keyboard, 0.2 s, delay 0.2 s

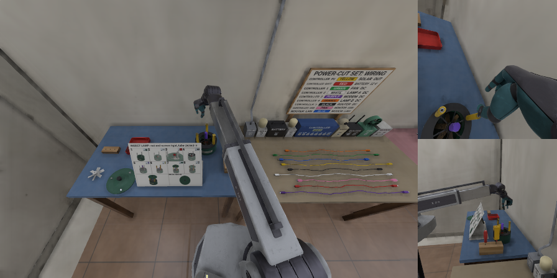R -61 586 701, 0 100 -1, -60 1 80, 17, tips 15 23 122, 15 72 123, 6 36 86, -8 32 78, -18 32 70. Base. Camera 893, 0 77 64, 100 0 0

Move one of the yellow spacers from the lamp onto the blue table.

> d11 f32 w7 x1
